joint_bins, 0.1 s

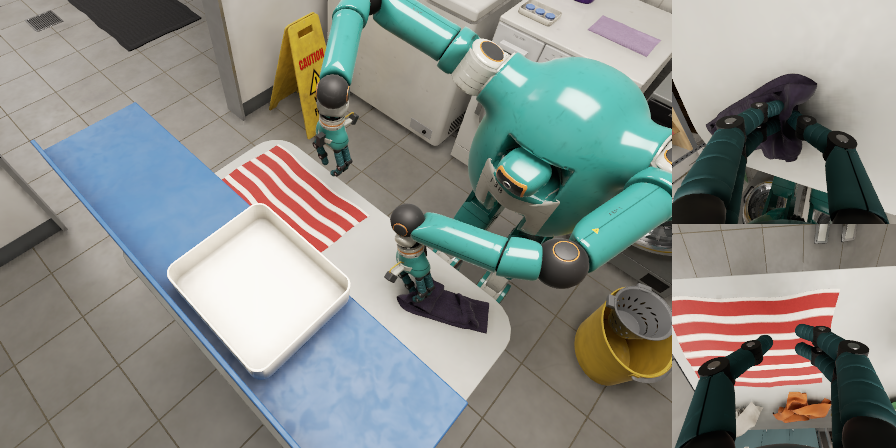R joints 111 101 -101 116 103 -77 -56, 393 -395 973, 0 0 -100, 1 100 0, 24, tips 0 -21 145, 12 20 147, -12 20 147. L joints 98 12 -83 70 -101 99 -19, 463 -29 849, 5 36 -93, -12 -92 -36, 2, tips 0 11 146, 12 -8 148, -12 -9 147. Torso joints 459. Base. Camera 929 112 1809, -41 -37 -83, -69 72 2

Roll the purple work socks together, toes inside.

128 128 128 128 128 128 128 49 128 128 128 128 128 128 128 128 128 126 134 132 135 129 125 130 0 128 128 128 128 128 128 128 128 128 128 128 128 128
